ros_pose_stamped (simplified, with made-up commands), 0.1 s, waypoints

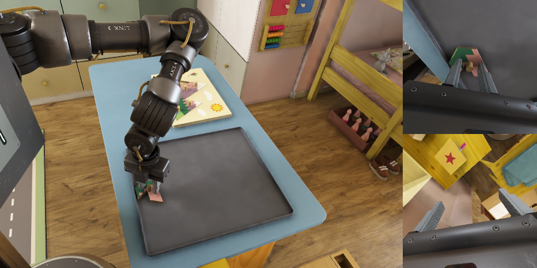R 416 -457 382, 0 0 -100, 0 100 0, 110. L 343 234 31, 0 0 -100, 97 -22 0, 32. Base. Camera 493 -246 731, -2 72 -70, 99 9 6
right_pose: {position: {x: 0.4158, y: -0.4570, z: 0.3817}, orientation: {x: 0.000, y: -1.000, z: 0.000, w: 0.001}}
right_gripper: {position: 0.1100}
left_pose: {position: {x: 0.3431, y: 0.2338, z: 0.0309}, orientation: {x: 0.782, y: 0.623, z: -0.001, w: 0.001}}
left_gripper: {position: 0.0324}
base: {forward: 0.0000, left: 0.0000, turn_left: 0.000}

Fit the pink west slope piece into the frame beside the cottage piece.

right_pose: {position: {x: 0.4153, y: -0.4569, z: 0.3813}, orientation: {x: 0.000, y: -1.000, z: 0.000, w: 0.000}}
left_pose: {position: {x: 0.3432, y: 0.2336, z: 0.0314}, orientation: {x: 0.782, y: 0.623, z: 0.000, w: 0.000}}
left_gripper: {position: 0.0004}
base: {forward: 0.0005, left: 0.0000, turn_left: 0.001}
